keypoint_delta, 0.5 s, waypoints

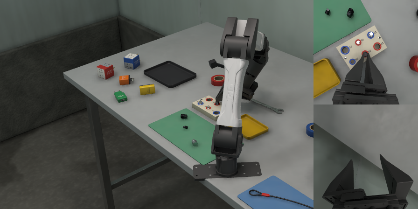R 733 849 1567, -2 100 -7, -100 -2 9, 75. L 137 917 1615, -52 86 6, 12 0 99, 8. Camera 964, -4 50 87, 100 9 0

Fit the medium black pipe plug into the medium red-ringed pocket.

R500500500 L499509500500500496501500505
